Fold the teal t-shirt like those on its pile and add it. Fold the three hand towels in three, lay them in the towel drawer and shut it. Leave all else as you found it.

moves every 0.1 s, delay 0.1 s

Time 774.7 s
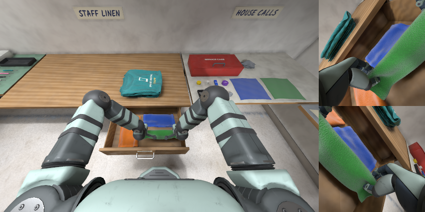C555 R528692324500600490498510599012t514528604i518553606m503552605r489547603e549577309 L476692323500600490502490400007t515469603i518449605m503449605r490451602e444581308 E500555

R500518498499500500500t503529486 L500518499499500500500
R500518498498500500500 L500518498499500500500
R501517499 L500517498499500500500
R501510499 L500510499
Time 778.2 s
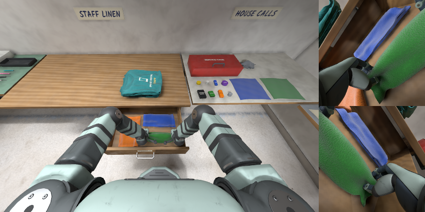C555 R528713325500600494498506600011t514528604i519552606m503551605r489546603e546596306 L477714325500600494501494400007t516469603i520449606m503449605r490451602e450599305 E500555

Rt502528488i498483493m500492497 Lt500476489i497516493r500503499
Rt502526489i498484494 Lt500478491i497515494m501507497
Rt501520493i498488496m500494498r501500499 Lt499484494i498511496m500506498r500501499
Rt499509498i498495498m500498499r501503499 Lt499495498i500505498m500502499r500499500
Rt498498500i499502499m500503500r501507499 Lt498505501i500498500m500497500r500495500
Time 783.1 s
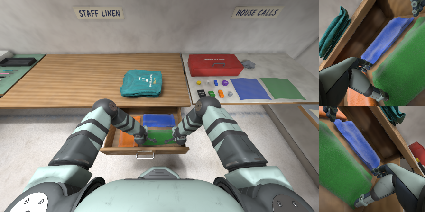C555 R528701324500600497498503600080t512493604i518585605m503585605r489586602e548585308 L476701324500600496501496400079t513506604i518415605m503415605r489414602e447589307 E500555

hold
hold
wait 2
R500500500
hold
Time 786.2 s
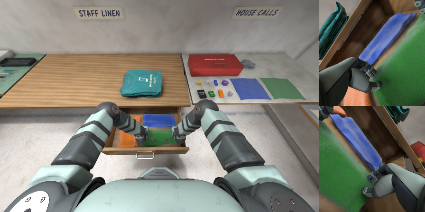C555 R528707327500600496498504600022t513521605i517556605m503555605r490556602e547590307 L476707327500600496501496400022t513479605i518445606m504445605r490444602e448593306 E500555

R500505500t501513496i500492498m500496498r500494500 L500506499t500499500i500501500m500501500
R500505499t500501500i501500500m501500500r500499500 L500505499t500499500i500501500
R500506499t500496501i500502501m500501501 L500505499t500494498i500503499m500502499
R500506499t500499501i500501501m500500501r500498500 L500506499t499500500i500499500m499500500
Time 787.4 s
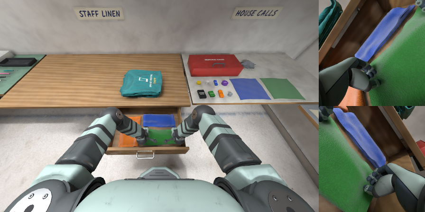C555 R528713329500600497498503600010t512527604i518549604m504549604r489547603e546596305 L476714328500600497501497400016t513475604i518446605m504446605r490445602e450600305 E500555

Rt500500501
hold
Rr500499500 Lr500500499
Rm500502502
Rt500501500i500502501r500498500 Lt500502501i500497501
Rr500499500 Lt500504501i500495501m500496501r500498500
R501504497t500499500i500503501m500503502r500502500 Lt500505501i500494501
Rt501500500r500505500 L499501499r500499501
R501503498t500496500i500507501m500507501r500509499 Lt500508500i500491500m499493500r500497501
Rt500499500i500504501m500504501r500506500 Lt500505500i500494500m499496500r500500501
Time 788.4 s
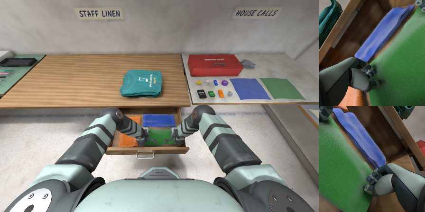C555 R528713329500600497498503600010t513527605i518549605m504549604r489549602e546596305 L476714327500600497501497400020t513477605i518445605m504444605r490443602e450599305 E500555

R501502498t500495500i500508501m500508501r500508500 L500500500t500507500i500491500m499492501r500497500
Rt500497500i500507501m500506502r500505500 L500499500m500494501
R501499499t500493500i500511501m500510502r500508500 L499497500t501508500i500490500m500491501r500494499
R501496499t500495500i500508500m500508502r500504500 L499494500r500496500
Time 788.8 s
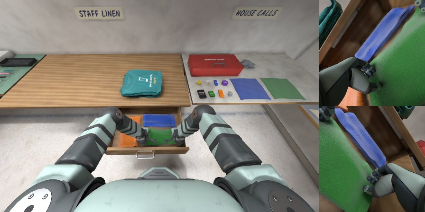C555 R528712328500600497498503600015t512525604i518552605m504553604r490556602e546596305 L476714327500600496501496400030t512483605i517440605m503440605r490441602e450599305 E500555

R501494500t501491500i500511500m499511502r500506500 L500492500i500493500m500494500
R500493500t501496500i500507500r500500501 L500491500t500499500i500495500r500499500
R500492500t500496500i500508500m500509500r500502500 L500491499t500493499i500501500m501501500r500502500
R500491499i500502501m500507500r500502500 L500490499t500484498i500509500m501505500r500503500
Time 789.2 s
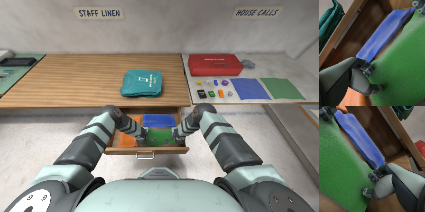C555 R528710327500600496498504600033t513518604i518563605m503563606r489562602e547594305 L476711327500600496501496400044t513488605i518431605m503432605r490437602e450596305 E500555

R500487499i500499500m500500499 L500487498t499499500i500501500m500501500r500499500e494491503
R500483499i500497500m500496500 L500483499i500502500m500502500
R500481499 L501481500i500501500
R500481499 L500480500m500502500
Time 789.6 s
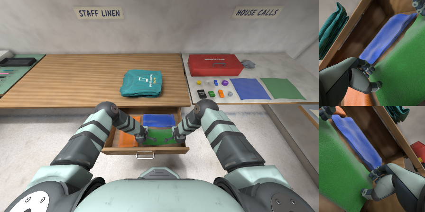C555 R528704327500600497498503600036t513516604i518564605m503565605r489564602e548587307 L476704327500600496501496400035t512483604i518435605m504435605r490437602e447590307 E500555

R500481499i500499500 L500480499i500501500
R500482499 L500481499
R500489499 L500488499
R500496499
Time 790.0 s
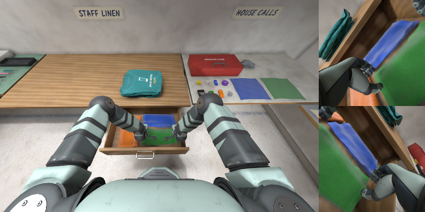C555 R528697327500600497498503600035t513516604i518563605m503564606r489564602e548580308 L476696327500600496501496400035t512485604i518437605m504437605r490436602e445584308 E500555

hold
hold
hold
R494501499t500501500i500498500m500498499r500498500 L495491497501500500500t500498500i500501500m500502500r500502500
R489502498t500504500r500497500 L489481495t501497500m500501500r500504500
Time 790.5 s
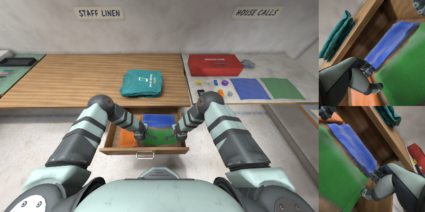C555 R528696327500600496498504600035t513516604i518563605m503564606r489564602e548580308 L476696327500600496501496400035t512485604i518437605m504437605r490436602e445584308 E500555

R486502498t501513498i500493499m500496499r500497500 L486477495501500500500t501488498i500506499m500503499r500504500
R486502498t500501500i500498500m500498500 L485478495501500500500t500498500i500502500m500502500r500502500
R486502498t500500501i500499500m500500501r500497500 L486478495t500497500i500504500m500504500r500504500
R487502498t500505499i500496499m500498500r500496500 L486478495501500501500t500499501i500503501m500504501r500505500
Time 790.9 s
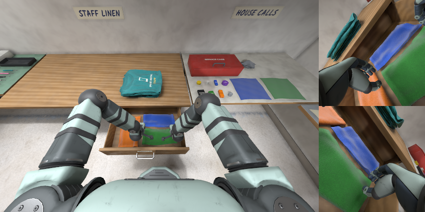C555 R523697327500600496498504600023t513523603i518558605m503560605r489561602e546582308 L471688325500600498501498400025t513477604i517441605m504439605r490440602e440577309 E500555

R487502498t500499500i500499500m500499500r500499500 L487478495502500501500m500504500
R486503498t500500501i500499500m500496500r500498500 L487478494502500500500t500497500i500504500m500505500r500504500
R484505498t500506499i500497500m500498500r500499500 L484481492502500500500t500496500i500506500m500505500r500504500e482483495
R480506498t500499500i500501500m500499500 L481483490503500500500t500496499i500503499m500501500r500505500
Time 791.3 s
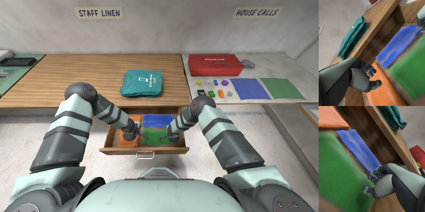C555 R516699326500600496498504600023t513522604i518557605m503558605r489558602e541586307 L464677323500600501501501400019t513476604i517445605m504445605r490446602e433566307 E500555

R479506499t500502500i500500501m500499500 L479484488504500500500t501487496i500508498m500503499r500505500
R479507498t500496501 L479484488504500500500t500499500i500502500m500503500r500502500
R479507498e491514494 L480484488504500500500t499500501i500502501m500505500r500504500
R481507498e494516494 L482486489504500500500t499502502i500502501m500504500r500505500
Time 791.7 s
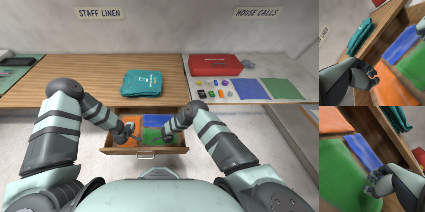C555 R508702326500600496498504600021t513524604i518557606m503557605r490557602e537590305 L456671319500600505501505400006t514468602i517451604m504448605r490450602e427561306 E500555

R489507498e499514495 L489491493t500498501i500504500m500505500r500505500
R497506499e503511497 L496496497t500496500i500505500m500505500r500505500
R501506500 Lt500495500i500505500m500505500
R501506499 Lt500495500i500505500m500504500
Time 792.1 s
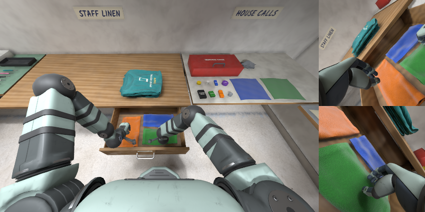C555 R503705326500600496498504600022t513522605i518556606m503557605r490557602e536595303 L451668317500600509501509400003t513469605i517453605m504454605r490456602e425557304 E500555

R501506499 Lt500496500
R501506499 Lt500493498i500505498m500502499
R501506499 Lt502483493i499512496m500505498
R501506499 Lt502480491i499512495m500506497
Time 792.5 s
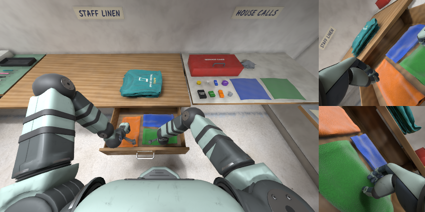C555 R503708326500600496498504600022t513522605i518556606m503557605r490557602e536598302 L451668317500600509501509400000t513465605i518457606m504458605r490458602e425557304 E500555

R501506500 Lt501490497i499507498m500503499
R500506499 Lt501498500i499503499m500501500
R500506498 Lt500501500i498501499m501500500
R501506499 Li499502499
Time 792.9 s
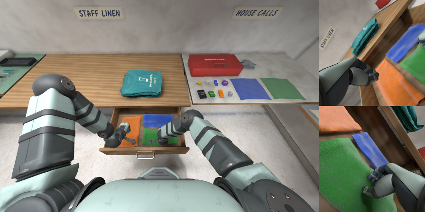C555 R503711326500600496498504600022t513522605i518556606m503557605r490557602e535600301 L451668317500600509501509400000t512463604i519457606m503459605r490458602e425557304 E500555

R501506499 Lt501497499m500501500
R501506499 Lt501496498i500503499
Ri500500499 Lm500501499
R501503498 Lm500501499
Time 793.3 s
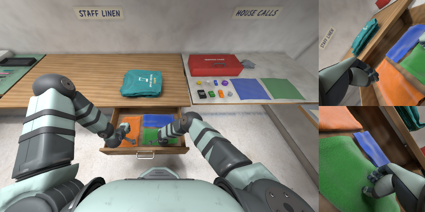C555 R503713326500600497498503600022t513522605i518556606m503556605r490557602e535602300 L451668317500600509501509400000t512464604i518457606m503459605r490458602e425557304 E500555

Ri500501500
hold
Rt499501500m501501501
hold
R501502498t499499499i500503500m501503501r500503500
R501499498m500503501
